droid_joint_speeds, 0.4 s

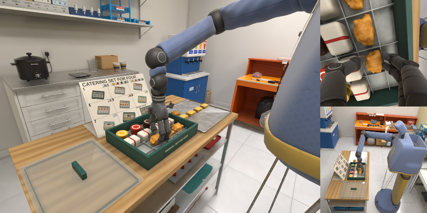R joints 84 27 -114 111 -67 -13 6, 605 -72 49, -3 0 -100, -97 25 3, 42, tips 0 -33 176, 15 28 178, -15 33 178. Torso joints 862. Base. Camera 132 407 471, 65 -66 -37, -71 -71 3

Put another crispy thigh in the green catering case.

[-0.01, 0.00, -0.01, -0.01, 0.01, -0.01, -0.01, 0.70, 0.000, -0.024, 0.004, 0.000, 0.020, 0.004, 0.000, 0.021, 0.003, 0.000, 0.000, 0.000, 0.000]
